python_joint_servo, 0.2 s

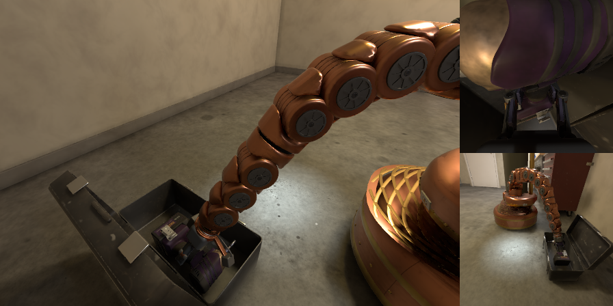R joints -27 27 -7 16 3 1 -137, 641 420 56, 38 29 -88, 2 95 32, 43. Torso joints 21. Camera 340 621 627, 49 -67 -55, -81 -59 -1
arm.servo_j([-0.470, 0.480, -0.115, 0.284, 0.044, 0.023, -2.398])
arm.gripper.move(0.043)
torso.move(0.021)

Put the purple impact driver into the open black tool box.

arm.servo_j([-0.697, 0.476, 0.061, 0.295, -0.104, 0.001, -2.392])
arm.gripper.move(0.033)
